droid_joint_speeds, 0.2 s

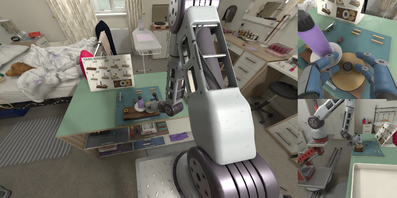R joints 1 50 146 -25 -65 81, 695 92 876, 67 38 -64, 50 -87 1, 41, tips 18 -28 146, 18 28 146, -18 27 147, -18 -29 143. Torso joints 488. Base. Head -10 49. Camera 247 176 1456, 65 -11 -75, -17 -98 0

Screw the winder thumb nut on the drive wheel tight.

[0.00, -0.01, 0.01, 0.00, 0.00, 0.00, 0.68, 0.000, 0.000, 0.000, 0.000, 0.000, 0.000, 0.000, 0.000, 0.000, 0.000, 0.041, 0.001, 0.000, 0.000, 0.000, 0.00, 0.00, 0.00]
